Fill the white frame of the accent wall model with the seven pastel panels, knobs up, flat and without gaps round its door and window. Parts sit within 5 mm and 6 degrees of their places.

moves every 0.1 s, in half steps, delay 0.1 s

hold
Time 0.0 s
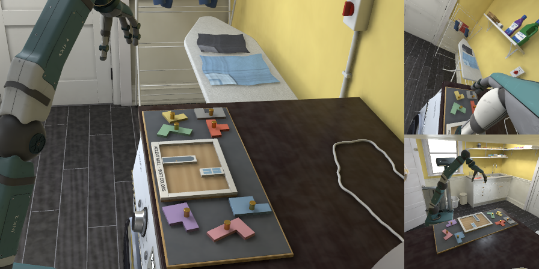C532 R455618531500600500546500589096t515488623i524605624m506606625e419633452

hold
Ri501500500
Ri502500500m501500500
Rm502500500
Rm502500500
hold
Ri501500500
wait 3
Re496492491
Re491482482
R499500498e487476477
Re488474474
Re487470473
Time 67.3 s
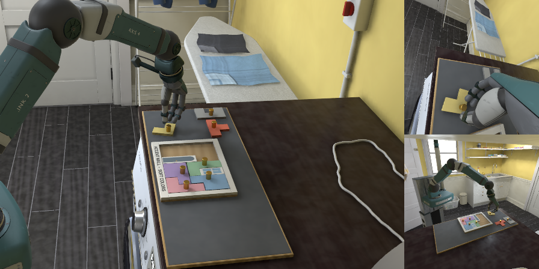C532 R485678553482594471553534578021t515529625i524565625m506564625e435584478

hold
R499500498500500500500
hold
R500500500
R500506500
R500512500
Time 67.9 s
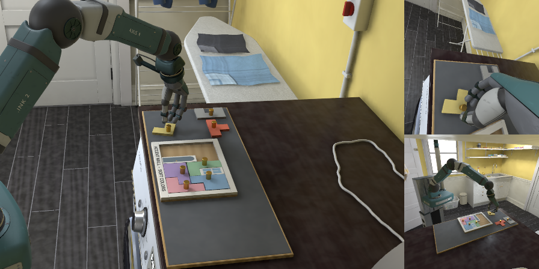C532 R486678553480594473556534576021t515529625i524564625m506564625e435584478

R500520500
R500524500t500506499i500496500m500496500
R502522499
R502514499t500506500i500495500m500495500
R500508500t500504500i500495500m500495500
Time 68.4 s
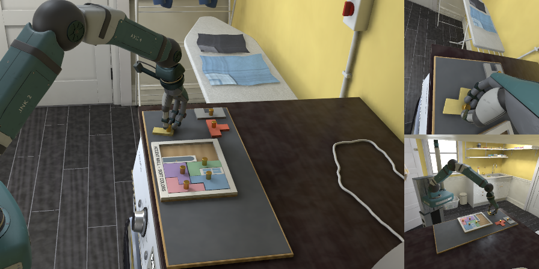C532 R486683553480594472556534576012t515534624i524561625m506561625e436586479

Rt500501500i500495500m500495500
Rt500501500i500499500m500500499
Rt501506498i499499499m500499499
Rt501511497i499498499m500498499
Rt501509497m500498499
R500498500t501507498
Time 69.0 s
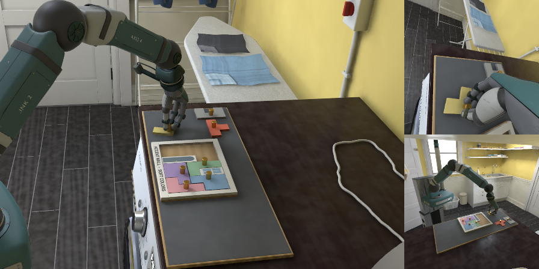C532 R486684553480594473556534576008t515535624i524558625m506558625e436586479

R500490500t501506498
R502478499498504501500
R501466494499514506500t501505499
R503458491499526510500
R503462486499540513500t500504499
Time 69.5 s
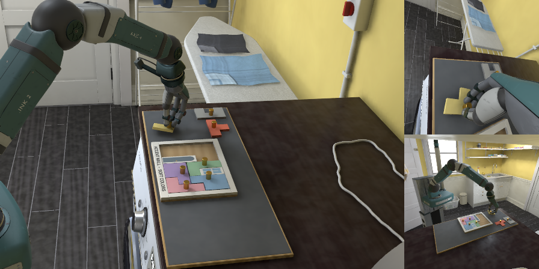C532 R486680553477593473558535573007t515536624i524559626m506558625e436585478

R505472482497554517500
R506484477496566519500
R507494474494576520500
R504500469491586523500
R502502467488594522500
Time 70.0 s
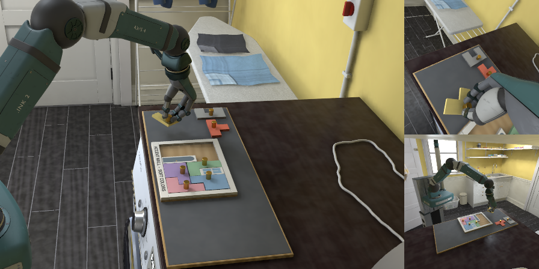C532 R486673549452587490581548534007t515536624i524559626m506558625e437583476

R501502466487598520500
R500502464485602517500
R499500462481604515500t501505498i499496498
R497500463477602513500t501506498i499495498
R494500466475598509500
